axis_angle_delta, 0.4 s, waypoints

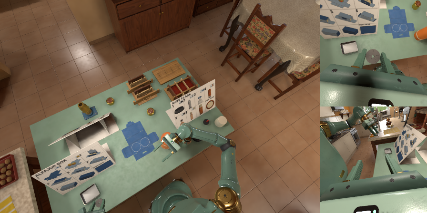R 434 -138 366, -2 97 -22, 100 1 -1, 66. L 460 272 319, 47 -29 -83, -51 -86 1, 41. Base. Camera 368 -66 1303, 29 -27 -92, -65 -76 2

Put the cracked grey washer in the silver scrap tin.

right position: 0.0 -0.1 0.0; rotation: 0.93 -0.36 -0.12 0.1
left position: 0.0 -0.1 0.0; rotation: 0.97 -0.19 0.17 0.1; gripper: 3.5
base: 1.9 6.4 0.6
